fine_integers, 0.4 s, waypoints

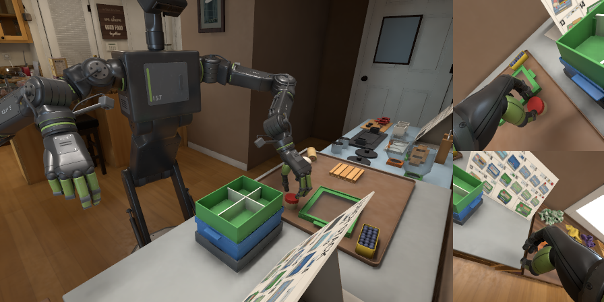R 444 -352 214, -6 1 -100, 100 1 -6, 16, tips 15 31 124, 24 62 125, 6 63 125, -10 40 66, -21 39 60. L 543 209 65, -1 -1 -100, -99 -10 1, 30, tips 15 -24 124, 24 -70 125, 6 -70 125, -10 -40 66, -21 -39 60. Base. Camera 966 -382 512, -73 55 -40, 60 80 0
44420,-35200,21422,-21785,-21965,587,1638,1540,3109,12395,2387,6240,12515,581,6254,12494,-978,4009,6603,-2141,3917,5987,54287,20871,6537,23268,-20949,-44,3038,1491,-2421,12405,2360,-6955,12531,602,-6963,12521,-969,-4000,6630,-2064,-3923,5956,0,0,0

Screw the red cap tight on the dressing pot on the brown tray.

44422,-35176,21414,-21778,-21961,600,1643,1535,3105,12397,2332,6285,12468,582,6249,12497,-980,4013,6617,-2076,3897,5948,54228,20863,5605,23182,-21030,-54,3041,1495,-2340,12445,2362,-6959,12505,603,-6966,12496,-979,-4007,6576,-2115,-3893,5982,2,4,3
